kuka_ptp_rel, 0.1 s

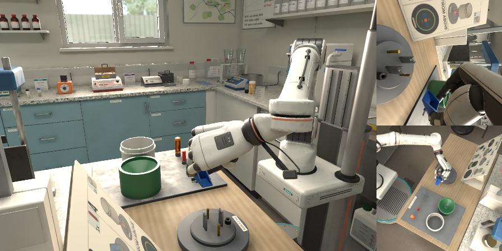R joints -43 24 86 -86 93 18, 613 224 121, -1 -72 -70, 100 -3 1, 14, tips 21 40 177, 22 85 178, 9 65 89, -15 61 80, -32 60 72. Torso joints 419. Camera 866 819 469, -33 -89 -32, -94 35 -1

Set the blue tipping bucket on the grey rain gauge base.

PTP_REL {A1 -1.03, A2 2.77, A3 -4.50, A4 -0.47, A5 2.42, A6 -1.57}
GRIP(0.0)
